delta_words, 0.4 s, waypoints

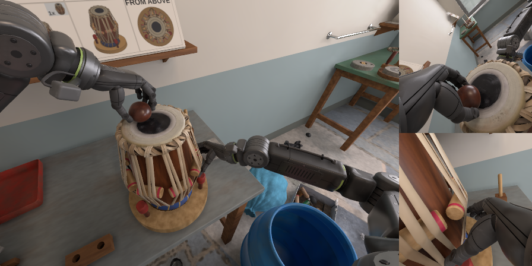R -19 443 338, -76 57 -30, -37 -1 93, 81, tips 13 -11 103, 18 89 104, 3 90 105, -10 90 102, -24 88 85. L -130 218 304, 10 99 10, -71 14 -69, 42, tips 12 -12 104, 18 -65 105, 4 -68 105, -10 -63 102, -23 -62 92. Base. Head -14 43. Camera 1290, 0 68 73, 100 0 0

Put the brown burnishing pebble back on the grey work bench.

R left 1 near 1 tipaway 0t500500501i500500500m500500500r500500500l500499501 L right 5 down 3 away 4 tipaway 0 close 15t503467490i499519496m500512498r501504499l500500500 B500500500
